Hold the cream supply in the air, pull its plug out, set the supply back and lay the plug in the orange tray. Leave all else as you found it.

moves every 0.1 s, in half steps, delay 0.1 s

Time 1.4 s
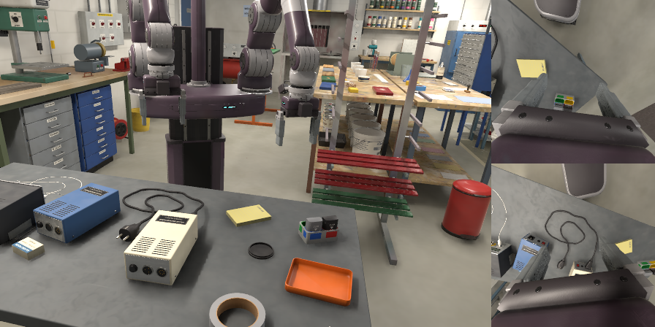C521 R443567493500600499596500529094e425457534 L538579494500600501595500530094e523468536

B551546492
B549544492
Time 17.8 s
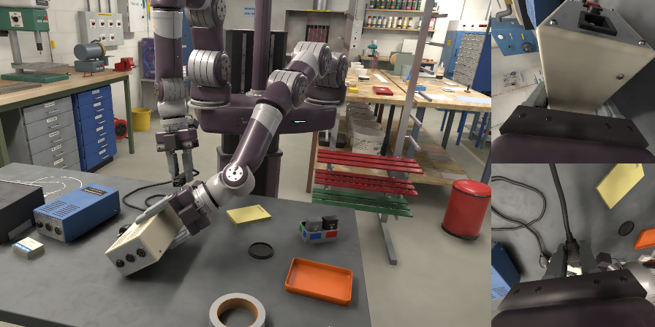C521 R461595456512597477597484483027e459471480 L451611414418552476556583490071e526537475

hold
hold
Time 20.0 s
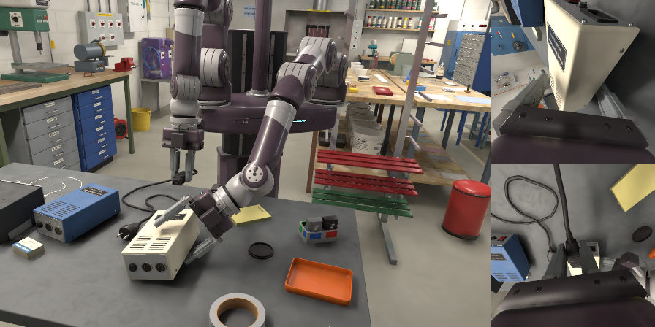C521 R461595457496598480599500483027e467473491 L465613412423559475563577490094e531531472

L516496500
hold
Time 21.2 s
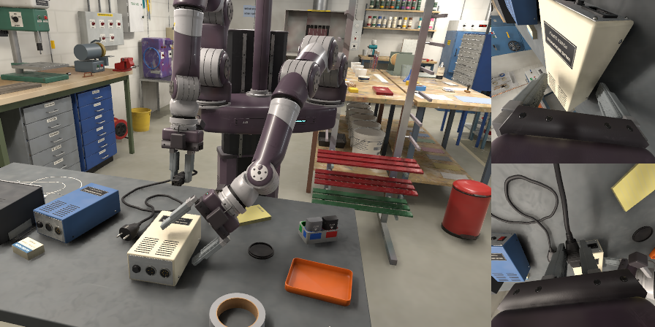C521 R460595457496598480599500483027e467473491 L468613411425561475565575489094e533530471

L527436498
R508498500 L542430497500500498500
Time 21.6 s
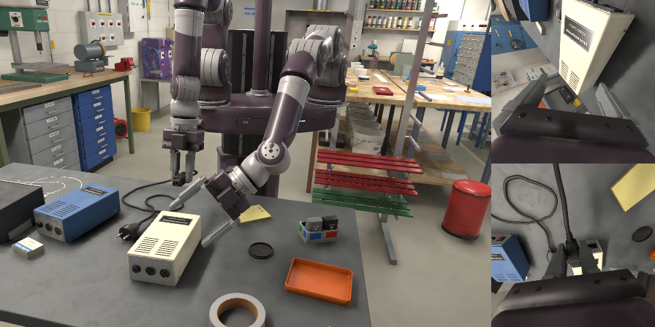C521 R462595456497598480599500484027e468473491 L475599410425561474565575489094e536517472

R588492455498480500500 L600474501500496490500
R591492453498478500500 L607480500501494488500
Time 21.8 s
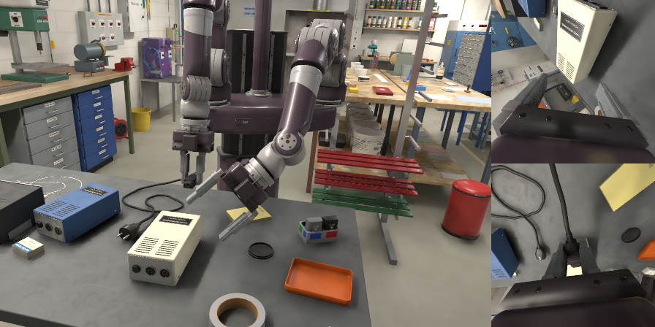C521 R471594452497598479600501491027e471473490 L485596410428564473568573490094e541511472

R591492453498478498500 L607482500501494488500
R588492455497478497500 L607480500501494488500
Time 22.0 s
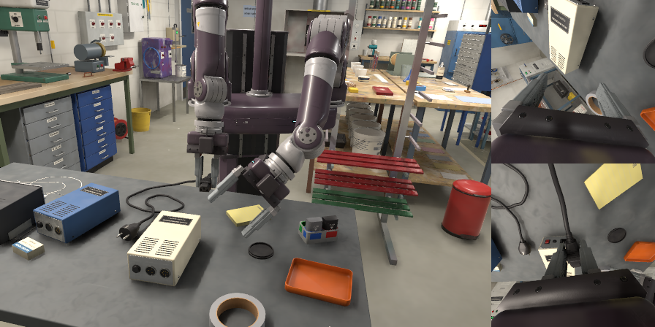C521 R481593446499598478600501499027e476474487 L497594410431566471571570492094e547506473

R588494455496478499500 L607480500503492486500
R588494455498480500500 L606480502503492488500
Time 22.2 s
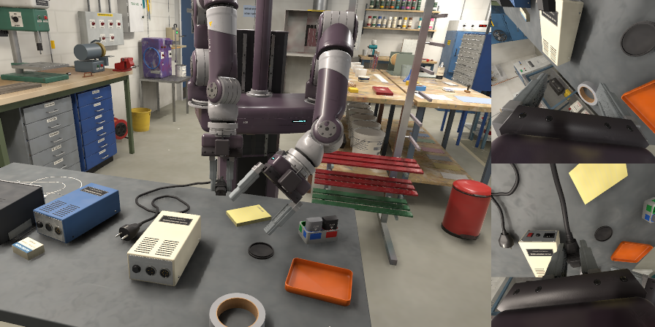C521 R490593441501597477600501507027e481474483 L508592410435569469574567495094e552501474

R587496452498480498500 L608480502501494488500
R583500451497478497500 L609482500501494488500
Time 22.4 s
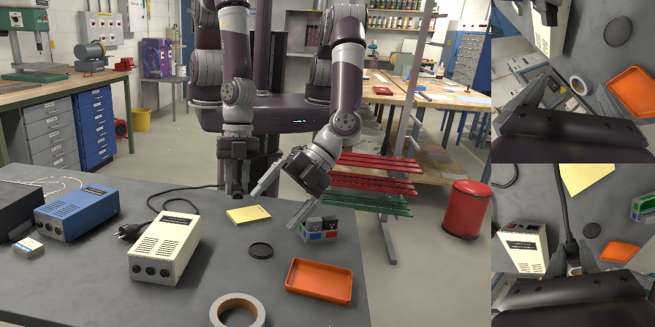C521 R500592435502597477599501514027e486474479 L520590410439572468577564497094e558497475

R577506450498480498500 L607482500501494488500
R574510447500482500500 L607480500501494486500
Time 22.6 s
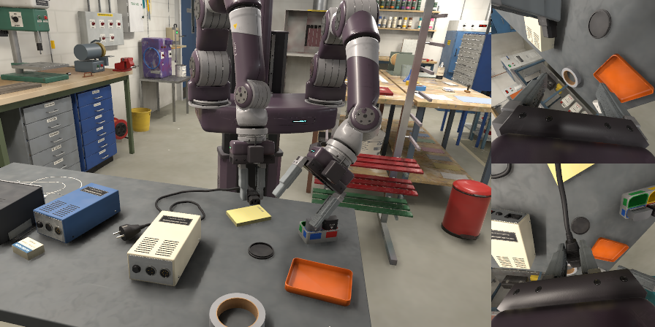C521 R509592430505597477598501522027e491475475 L531588410442575467579561499094e563494476

R570516446500482500500 L606480502501492486500
R566518445498482498500 L608480502501492488500
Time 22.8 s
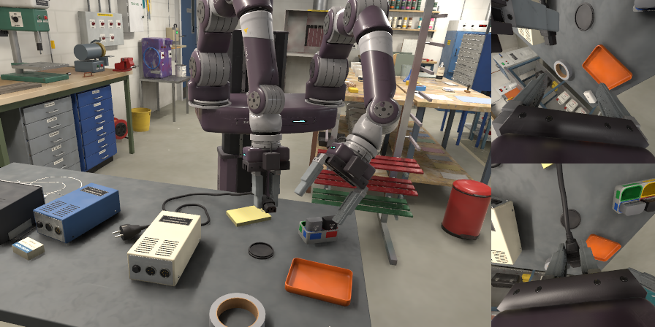C521 R517594424506597478596501528027e496478470 L543586409447577465582557501094e568491477

R562520444498482498500 L609478500501492488500
R562520444498482500500 L607480500503492488500
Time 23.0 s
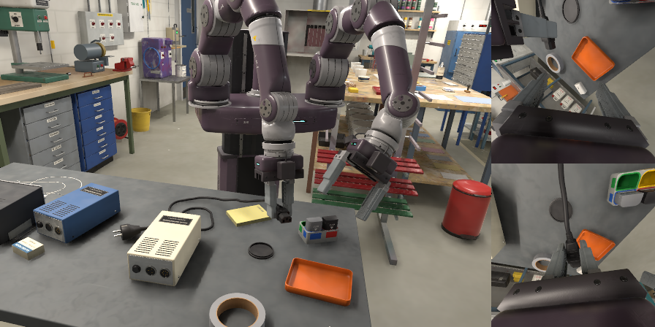C521 R522596419507597478594500533027e500482466 L552584410450579464584555503094e573489479

R562520443500482500500 L608480502501494486500
R562518443500482500500 L606480502501494486500
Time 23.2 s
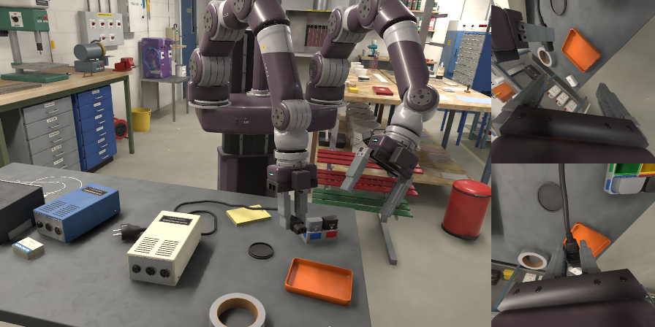C521 R529598413508597479592500539027e504487462 L563582410454581463586551506094e578487480

R562520443498482498500 L607478500501492488500
R560520444498482498500 L598482502501492488500
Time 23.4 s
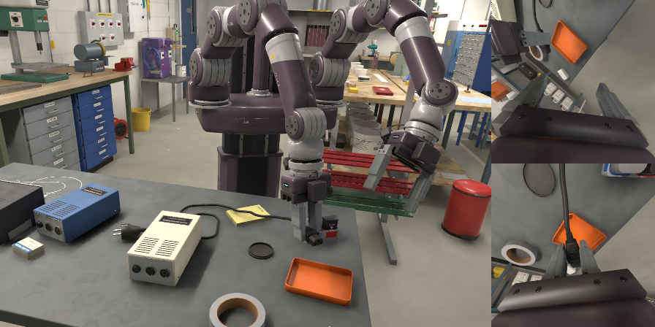C521 R536600407509598480589501545027e507493459 L575580410459583462588547507094e583486482

R557518447498484500500 L561488502
R550516454498486500500 L522494501501498496500
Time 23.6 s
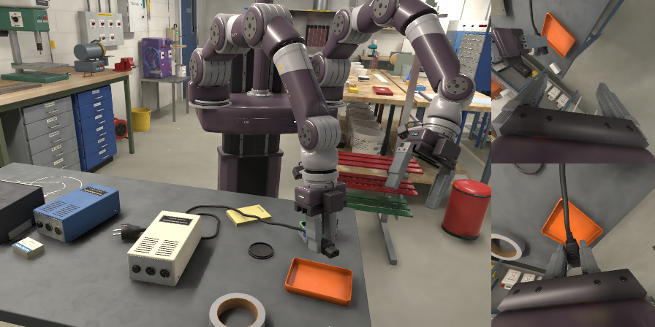C521 R543602401511598481586500551027e510500456 L586578410463584461589544510094e587486483

R531510470498490498500
R516504485498494498500
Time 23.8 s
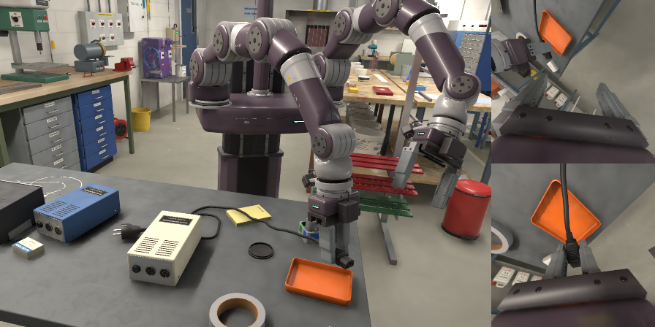C521 R549604396511598482583501556027e512507454 L589577409464585461590543511094e588486483

R505500495
R500498500
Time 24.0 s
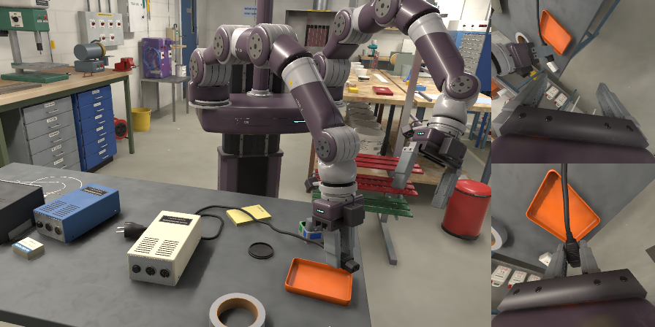C521 R551605393513597482582500558027e513510453 L589577409465585462590542511094e588486483

hold
hold
